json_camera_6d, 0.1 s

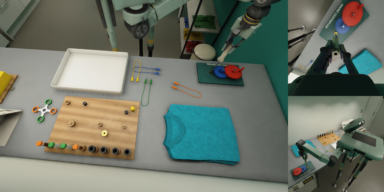R 433 -242 674, 0 44 90, 58 73 -36, 20. Base. Camera 720, 0 -44 -90
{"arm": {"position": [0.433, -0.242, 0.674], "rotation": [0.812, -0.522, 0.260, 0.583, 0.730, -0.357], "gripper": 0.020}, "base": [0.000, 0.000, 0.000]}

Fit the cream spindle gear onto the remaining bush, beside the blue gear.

{"arm": {"position": [0.433, -0.241, 0.674], "rotation": [0.886, -0.416, 0.208, 0.465, 0.795, -0.389], "gripper": 0.000}, "base": [0.000, 0.000, 0.000]}
